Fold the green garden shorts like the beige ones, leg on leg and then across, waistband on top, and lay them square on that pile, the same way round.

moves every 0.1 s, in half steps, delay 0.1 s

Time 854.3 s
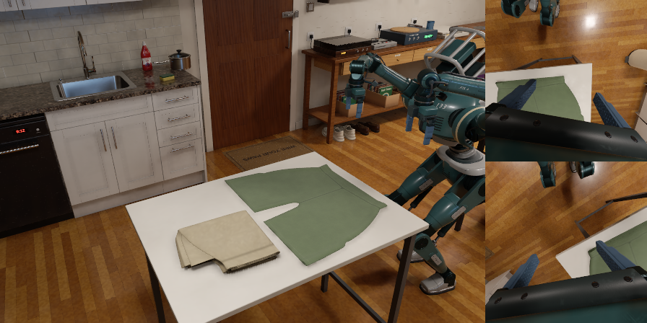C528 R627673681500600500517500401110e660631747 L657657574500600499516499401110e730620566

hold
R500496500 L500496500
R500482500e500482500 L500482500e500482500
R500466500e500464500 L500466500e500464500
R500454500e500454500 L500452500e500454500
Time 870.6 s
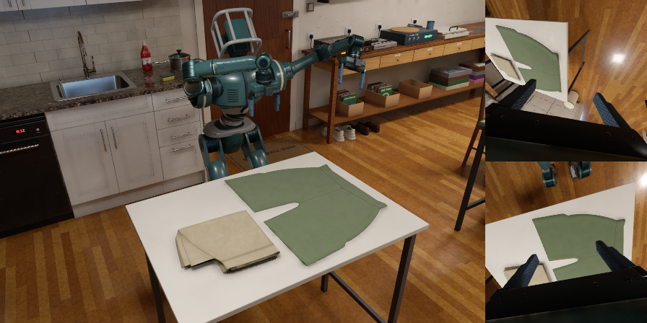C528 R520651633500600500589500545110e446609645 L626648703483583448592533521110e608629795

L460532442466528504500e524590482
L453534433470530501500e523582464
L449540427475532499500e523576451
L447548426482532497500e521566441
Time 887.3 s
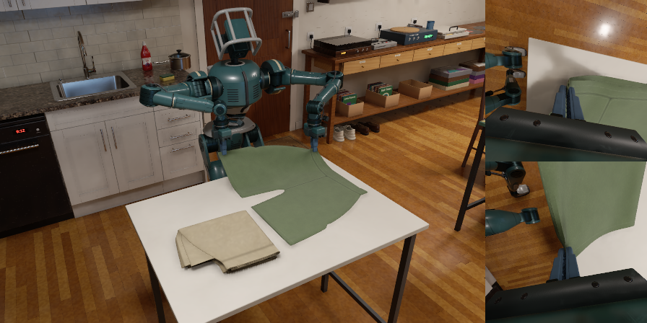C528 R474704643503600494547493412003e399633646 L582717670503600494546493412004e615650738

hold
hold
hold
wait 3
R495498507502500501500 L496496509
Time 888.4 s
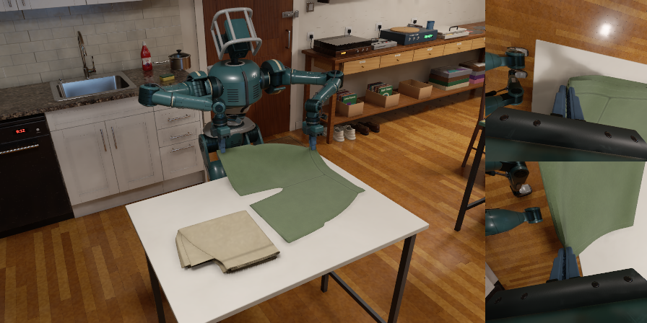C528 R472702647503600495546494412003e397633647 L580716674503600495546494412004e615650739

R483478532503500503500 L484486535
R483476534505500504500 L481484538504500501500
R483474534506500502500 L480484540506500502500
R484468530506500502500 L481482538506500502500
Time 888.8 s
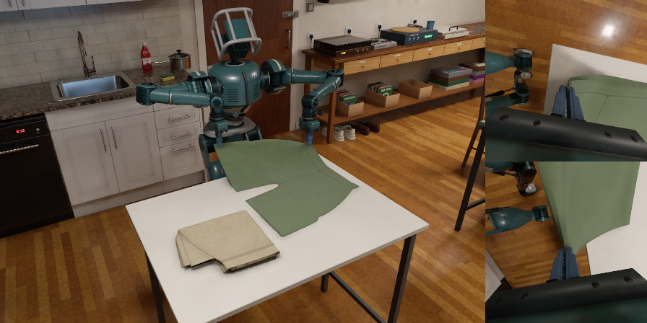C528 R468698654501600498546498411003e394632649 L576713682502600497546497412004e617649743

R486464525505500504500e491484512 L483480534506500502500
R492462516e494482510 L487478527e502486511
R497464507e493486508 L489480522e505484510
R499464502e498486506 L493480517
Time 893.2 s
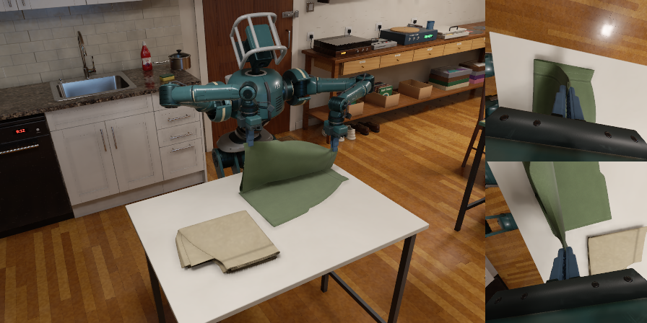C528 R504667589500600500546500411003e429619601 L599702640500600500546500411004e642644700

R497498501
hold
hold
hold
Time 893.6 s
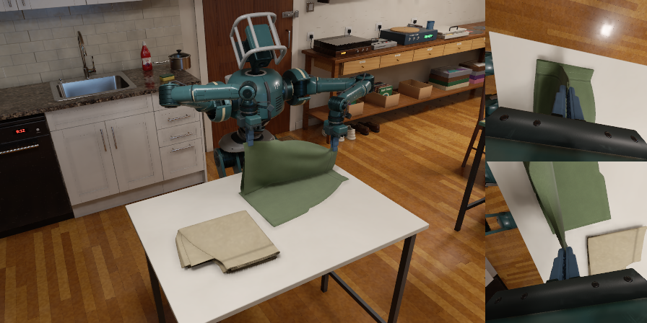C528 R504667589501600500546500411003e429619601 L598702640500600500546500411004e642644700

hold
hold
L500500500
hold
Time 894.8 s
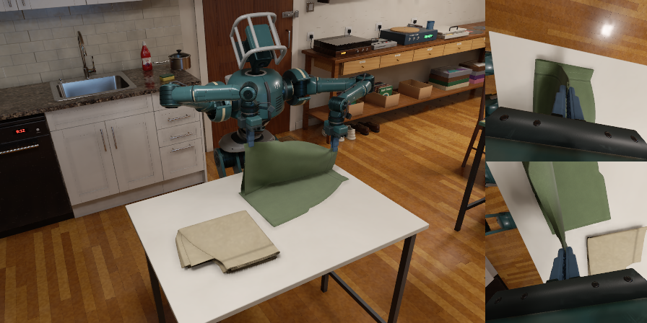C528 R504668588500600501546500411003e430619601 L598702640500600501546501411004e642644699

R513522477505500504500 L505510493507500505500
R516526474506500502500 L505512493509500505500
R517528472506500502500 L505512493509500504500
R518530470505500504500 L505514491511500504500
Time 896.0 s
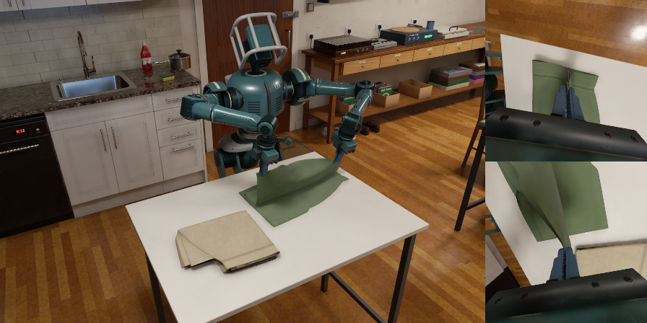C528 R516690568492598516546518413003e451628591 L602712634486596526544529415004e640649688

R518550468507500503500 L505518491517500506500
R518550470509500505500 L505518491516500508500
R517550472509500505500 L505520491516500508500
R516548474507500505500 L507520494516500508500
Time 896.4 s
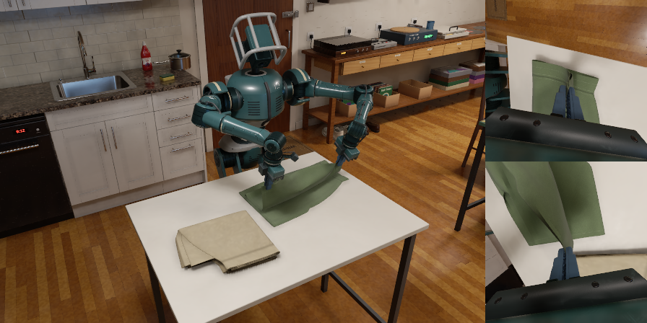C528 R520701562488597522545525414003e461634588 L604716632480591537542542420004e637652682

R513548477507500505500 L504518495514500508500
R512548481507500503500 L504518495514500508500
R511546483507500503500 L502518494512500507500
R510544485505500504500 L503518497513500505500
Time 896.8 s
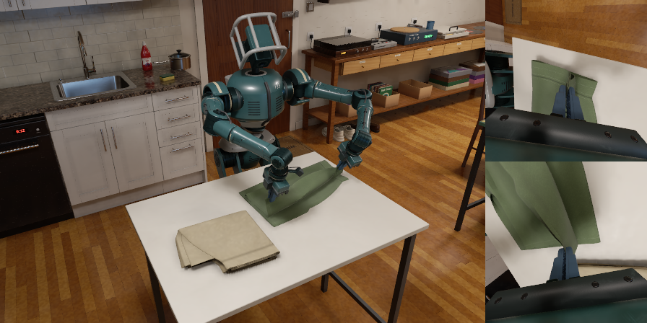C528 R523711557486595528544531416003e472643587 L605720631475585547539553425004e634656676

R509540486505500504500 L503516499513500505500e485508477
R509538488505500504500 L503514499511500506500
R508534490504500501500 L501514498509500505500
R505530491504500501500 L501514498509500504500
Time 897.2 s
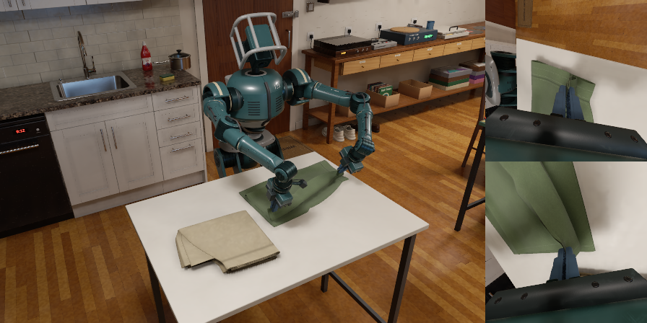C528 R525720554483593532543536417003e482651589 L605723630471580553537561430004e631658672

R503524493 L503510499507500503500
R503514497501500503500 L502506501
R501504498
hold
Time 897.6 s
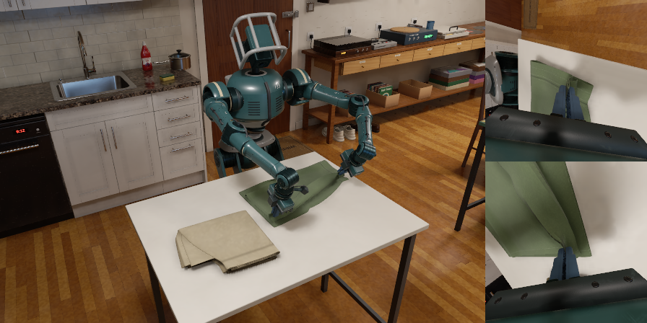C528 R526724553483593533543537418003e488656591 L605725630470577557536564432004e629660670

hold
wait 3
R499500502
hold
hold
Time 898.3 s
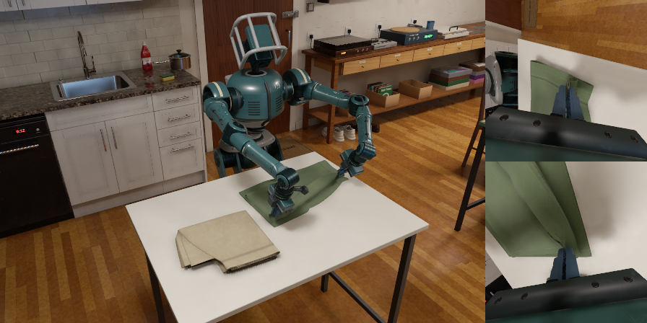C528 R526724553482593533543537418003e488656591 L605725630470577556536564432004e629660670

L500500500
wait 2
R495488507 L499494504
R492478514498500499500 L495488507496502499500
R488468519499500497500 L494484511494502498500
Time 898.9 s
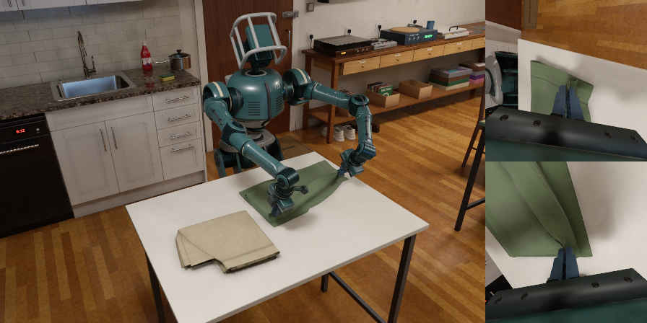C528 R526723553482593533543538418003e487655590 L605725630470577556536564432004e629660670

R487464523499500497500 L494482511494500498500
R486460527 L495480513495500496500
R484456530499500497500 L492478514493500495500
R483454534497500497500e446456496 L492476516491500496500
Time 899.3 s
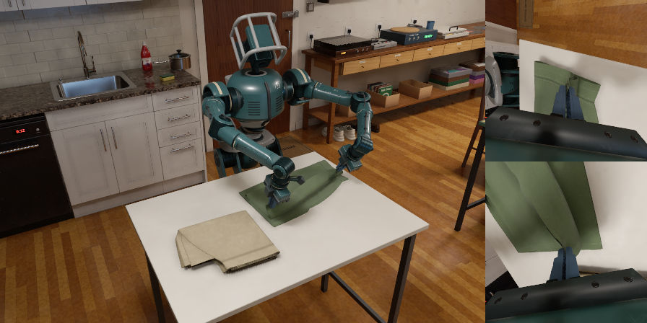C528 R523716558483594531544535417003e475647587 L604721633472580553537560429004e632657674

R479450537e446454501 L491476518491500496500
R479448539498500499500e447456505 L490474522493500495500
R478446541496500499500 L488474521493500495500
R477446545496500499500 L487472523491500496500
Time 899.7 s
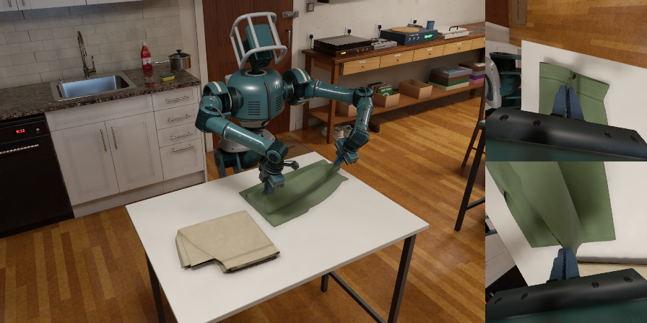C528 R519705566485595529544532416003e463638587 L602716637475584548539554425004e636654680

R476444546 L488472525491500496500
R474444546499500497500 L488470525491500495500
R473444548497500497500 L486472525493500495500
R473444550496500499500e469484509 L486472527493500497500e511480528
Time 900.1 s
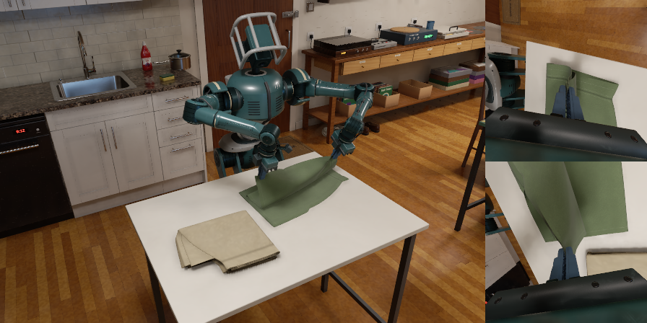C528 R513694576487596526545529416003e451630590 L599710642478588542541547422004e639651686

R474444550498500499500e456472520 L485472528493500497500
R472446551497500497500e455468523 L487472529493500495500
R472450551496500499500 L485474528493500495500
R473454550496500499500 L485476528491500496500
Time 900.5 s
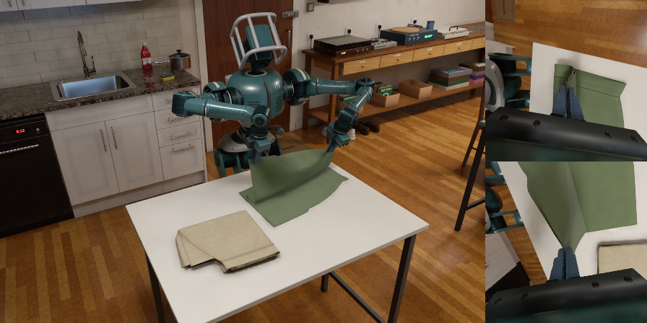C528 R507682587489597523545526415003e441624594 L596704648481591537542542419004e641647692

R473458550 L485478528491500496500
R475460548496500499500 L487478527493500495500
R476462546496500499500 L488480525493500495500
R477466545497500497500 L486482525493500497500
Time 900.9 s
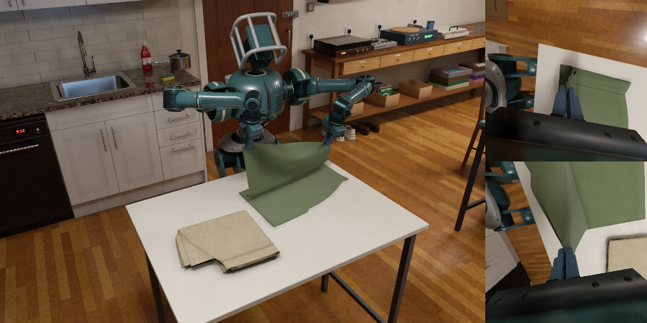C528 R501672597490598520546522414003e432622598 L592699654484594531544535417004e642645698

R477470543 L487484523493500497500
R477474538498500499500e475488520 L490486522495500496500
R480478535496500499500 L491488518495500496500
R484480530 L492490516494500498500
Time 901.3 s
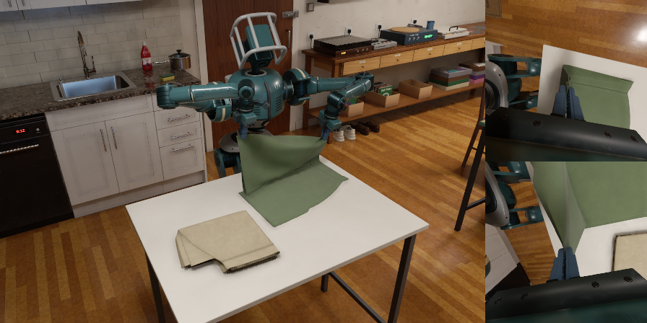C528 R496666607491598517546519413003e426620603 L589695659486596526544530415004e643643703

R486484525498500499500 L492490514
R492492514 L496494509498500499500
hold
hold
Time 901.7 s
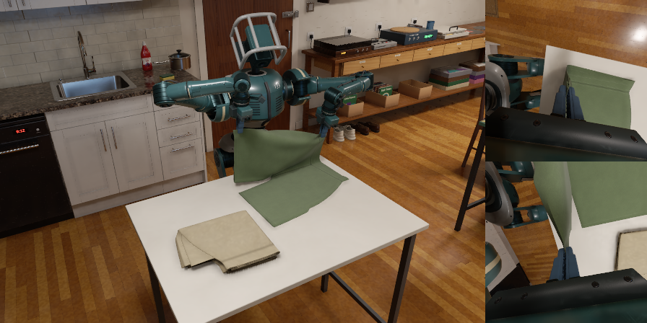C528 R493663612492598515546517413003e423619605 L588693662488596524545527415004e643643705

hold
hold
hold
hold
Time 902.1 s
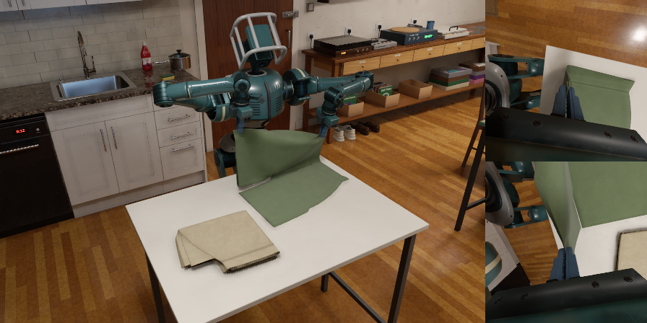C528 R493663612492598516546518413003e423619605 L588693662488596524545527415004e643643705

hold
hold
hold
hold
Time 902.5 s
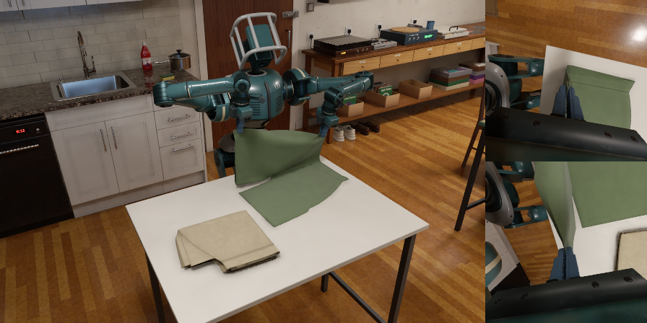C528 R493663612492598516546518413003e423619605 L588693662488596524545527415004e643643705

hold
hold
hold
hold
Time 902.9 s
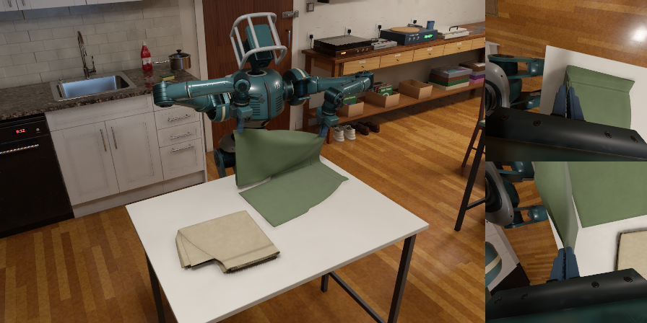C528 R493663612492598516546518413003e423619605 L588693662488596524545527415004e643643705

hold
hold
hold
hold
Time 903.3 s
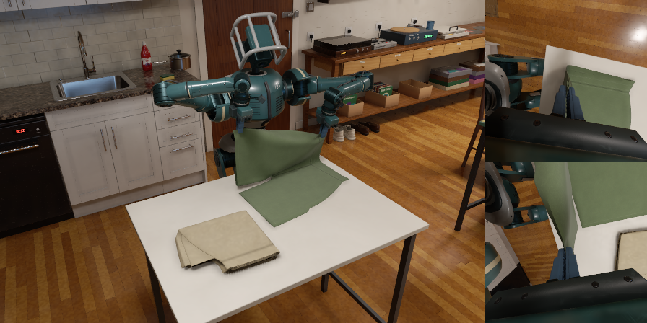C528 R493663612492598516546518413003e423619605 L588693662488596524545527415004e643643705

hold
hold
hold
hold
hold
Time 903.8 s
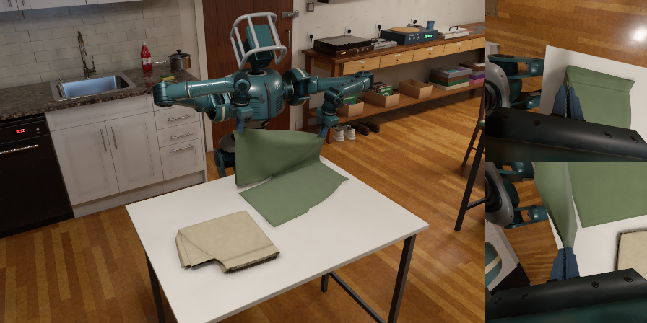C528 R493663612492598516546518413003e423619605 L588693662488596524545527415004e643643705

hold
hold
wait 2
R505506493 L501504496
R508512486 L503510493502500501500
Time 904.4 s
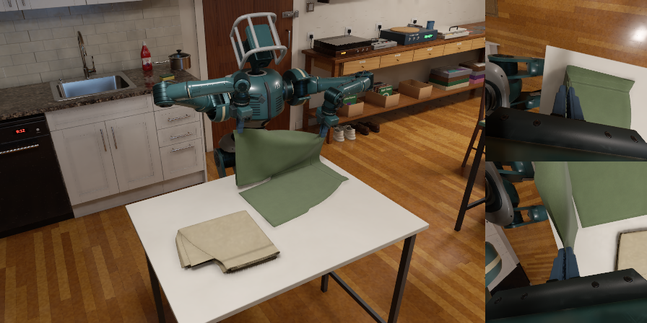C528 R493663612492598516546517413003e423619605 L588693662488596524545527415004e643643705

R510516480502500501500 L505514491504500501500
R512520479504500501500 L506516489504500501500
R513524477 L506518489504500501500
R514526473502500501500 L507520488506500502500
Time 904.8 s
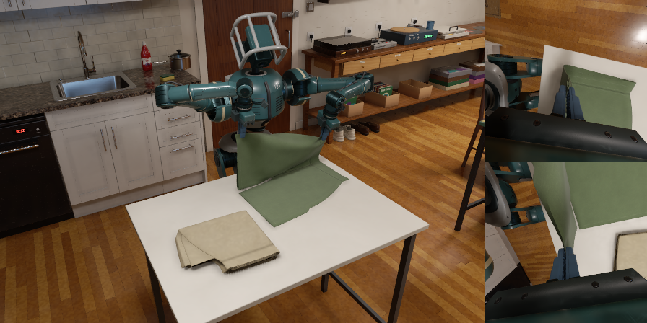C528 R496667608491598517546520413003e425620603 L589696660486596526544530415004e643644703

R515528472502500501500 L508518486507500503500
R515530472503500503500 L508518484507500503500
R516534470503500503500 L508520484507500505500e499502487
R518536468504500501500 L511520483507500505500
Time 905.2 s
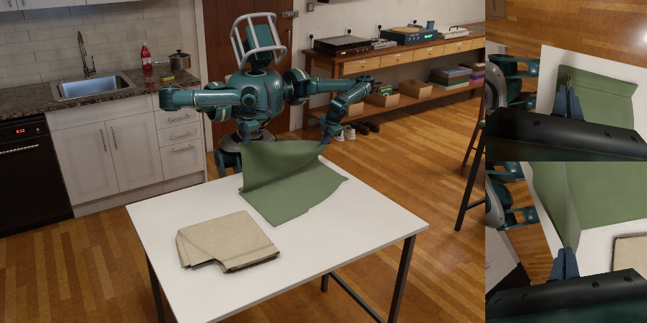C528 R499673601490598520545522414003e429622600 L591701657484594532544535417004e643646700

R519538467502500501500 L509520482507500503500
R517542466504500501500 L509522482507500503500
R518542464504500501500 L510522480509500505500
R520542465504500501500e531510486 L512522481509500505500
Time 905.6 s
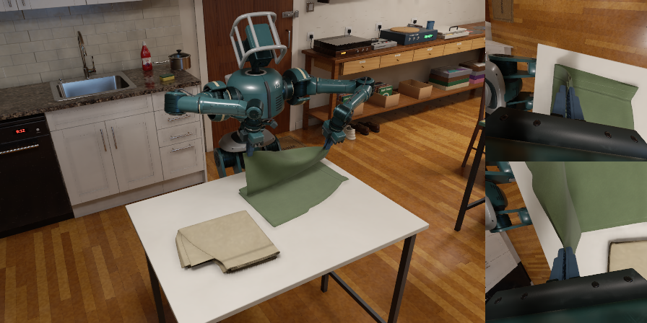C528 R503682594488597523545526415003e435625596 L593705653481591537542541419004e642647696

R520544465504500501500 L510522480509502504500
R518544464503500503500 L510520480509500504500
R519544462503500503500 L510520480511500506500
R521544463504500501500 L511520483511500506500
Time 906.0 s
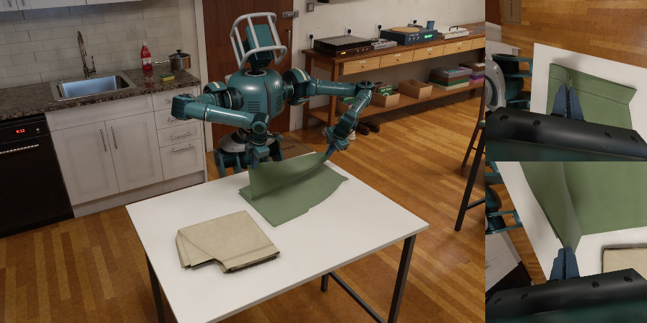C528 R507691586487596526545529415003e442628593 L595710648478587543541549423004e640650691

R520544465504500501500 L510520485509500504500
R520546465504500501500 L508520484509500504500
R520546465504500501500 L506520483511500506500
R518544464503500503500 L508520486511500506500
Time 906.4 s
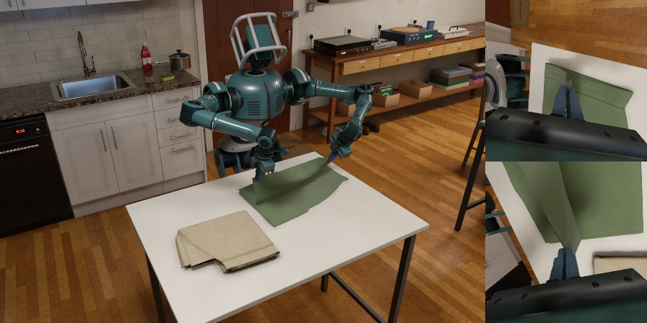C528 R512701579485595529544532416003e450633589 L597714645475583549539556426004e638653686

R517542466503500503500 L508518486509500505500
R517540468504500501500 L508516486509500505500
R517540468504500501500 L508516486509500504500e487506473
R517538468504500501500 L508516486509500504500
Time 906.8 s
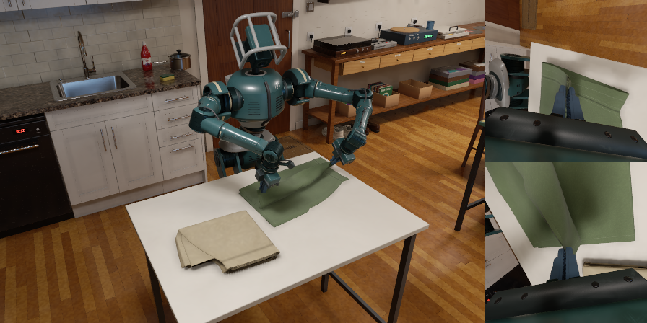C528 R516710571484593532544536417003e459639587 L599718642471578555536562431004e636656681

R516534470503500503500 L508514484507500503500
R515532472503500503500 L508516486507500503500
R515530472504500501500 L508516486506500502500
R514528473504500501500 L507514488505500504500
